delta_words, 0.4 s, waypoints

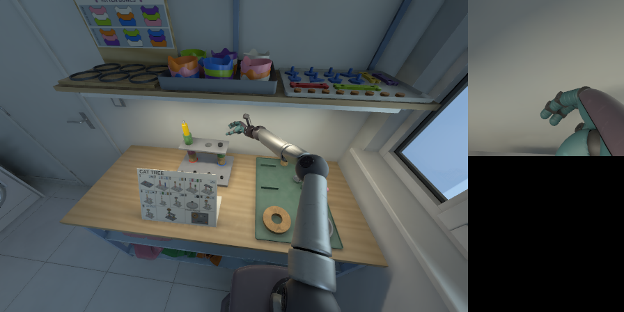R -30 550 814, -87 46 19, 21 0 98, 67, tips 15 6 124, 24 88 126, 7 88 126, -10 41 66, -22 39 59. Base. Camera 862, 0 69 73, 100 0 0

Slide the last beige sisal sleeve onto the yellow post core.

R left 3 tipaway 0 open 1t500500500i500500500m500500500r500500500l500500500 B500486500
